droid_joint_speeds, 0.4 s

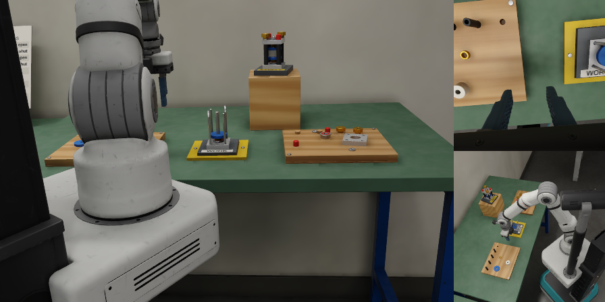R joints -42 19 118 -1 43 9, 394 302 144, 1 0 -100, 56 -83 1, 44. Torso joints 522. Base. Camera -334 -542 383, 72 61 -33, 63 -78 -4

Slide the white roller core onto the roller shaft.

[-0.52, 0.21, 0.00, -0.01, -0.21, 0.53, 0.60, 0.000, 0.000, 0.000, 0.000]
